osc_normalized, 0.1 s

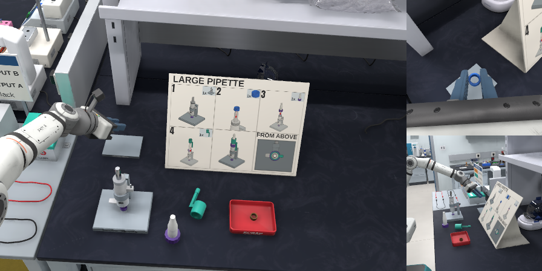R 745 -55 131, 66 -39 -64, -51 -86 0, 20. Camera -37 -391 977, 68 7 -73, 16 -98 6

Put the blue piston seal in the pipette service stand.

[-0.106, -0.014, 0.081, 0.000, -0.002, -0.034, 1.00]
